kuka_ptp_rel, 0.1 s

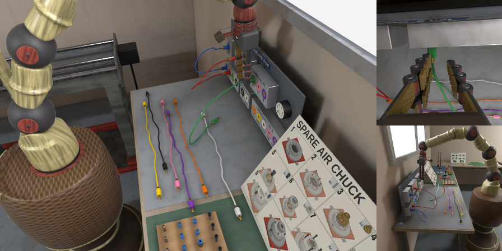R joints 12 24 14 71 5 66 -1, 716 -118 996, 10 5 -99, -20 -98 -7, 27. Torso joints 89. Base. Camera 256 -801 1506, 24 71 -66, 91 -40 -9

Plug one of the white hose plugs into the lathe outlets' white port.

PTP_REL {A1 1.60, A2 -1.58, A3 0.40, A4 1.59, A5 0.36, A6 -0.45, A7 1.91}
